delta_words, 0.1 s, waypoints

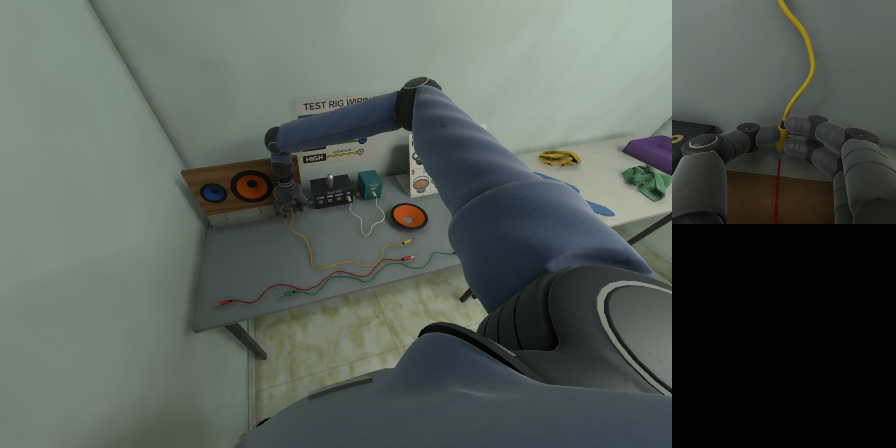R -198 722 722, -3 99 11, -94 1 -34, 3, tips 0 -16 159, 15 10 160, -15 11 162. Base. Head -25 48. Camera 766, 0 74 67, 100 0 0

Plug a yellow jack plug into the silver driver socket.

R left 3 up 1 away 11 tipaway 0 close 3t500521486i500484490m500481488 B500500500 E501500
